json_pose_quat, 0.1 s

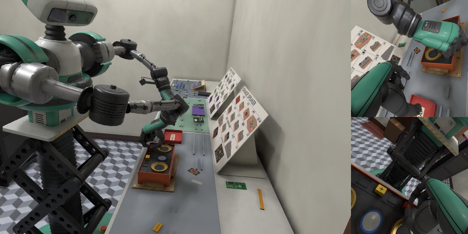R 368 52 863, 1 0 -100, -100 -7 -1, 3, tips 18 33 107, 18 58 108, 7 45 63, -10 43 56, -22 42 51. L 404 212 930, 0 0 -100, -77 64 0, 41, tips 15 -9 125, 15 -85 126, 6 -43 74, -10 -40 66, -21 -39 60. Base. Camera 598 -772 1347, -15 92 -37, 98 18 5
{"right": {"position": [0.368, 0.052, 0.863], "rotation": [0.001, -0.732, 0.681, -0.003], "gripper": 0.003, "thumb": [0.018, 0.033, 0.107], "index": [0.018, 0.058, 0.108], "middle": [0.007, 0.045, 0.063], "ring": [-0.010, 0.043, 0.056], "little": [-0.022, 0.042, 0.051]}, "left": {"position": [0.404, 0.212, 0.930], "rotation": [0.001, 0.423, -0.906, 0.002], "gripper": 0.041, "thumb": [0.015, -0.009, 0.125], "index": [0.015, -0.085, 0.126], "middle": [0.006, -0.043, 0.074], "ring": [-0.010, -0.040, 0.066], "little": [-0.021, -0.039, 0.060]}, "base": [0.000, 0.000, 0.000]}

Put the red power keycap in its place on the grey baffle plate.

{"right": {"gripper": 0.002, "thumb": [0.018, 0.034, 0.106], "index": [0.019, 0.058, 0.108], "middle": [0.007, 0.044, 0.063], "ring": [-0.010, 0.042, 0.057], "little": [-0.021, 0.041, 0.052]}, "left": {"gripper": 0.040, "index": [0.015, -0.086, 0.126], "little": [-0.021, -0.039, 0.059]}}
